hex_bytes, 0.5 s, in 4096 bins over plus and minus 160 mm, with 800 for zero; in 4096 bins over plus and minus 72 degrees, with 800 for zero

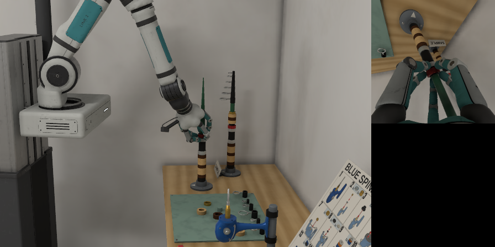R 59 480 1729, 39 75 53, 44 -66 61, 28, tips 0 -21 145, 20 -8 146, 13 18 146, -13 20 147, -22 -7 147. Camera 681, 0 25 97, 100 -1 0

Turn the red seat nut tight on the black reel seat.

7C381B8107FFA89524BDA8007A18108577EF80083084180E7D082C7FB7C47ED801
